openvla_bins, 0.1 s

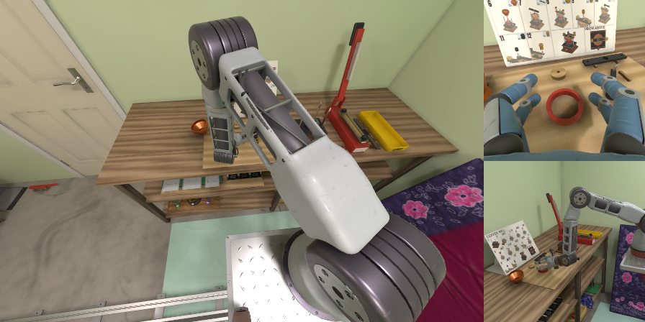R -31 -159 859, 14 -52 84, 99 12 -9, 83, tips 19 -49 147, 18 49 147, -18 49 146, -18 -49 147. Base. Head -6 54. Camera 672, 0 -58 -81

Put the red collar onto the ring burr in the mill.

128 129 131 128 128 128 168 128 128 128 128 128 128 128 128 128 128 128 128 128 128 128 128 128
